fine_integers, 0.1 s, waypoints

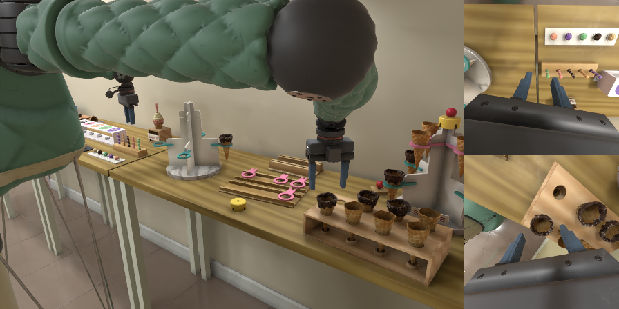R 620 -528 157, 0 0 -100, 76 -65 0, 70. L 572 468 184, 0 0 -100, 9 100 0, 39. Base. Camera -132 -1004 555, 63 71 -33, 74 -67 -4
62025,-52827,15720,-28480,-13188,37,6992,57188,46812,18367,-1475,-31359,-64,3861,0,0,0

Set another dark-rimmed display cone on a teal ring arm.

62129,-52743,12337,-28572,-12874,75,6992,57199,46863,18344,-1475,-31361,-48,3862,5,-8,-10
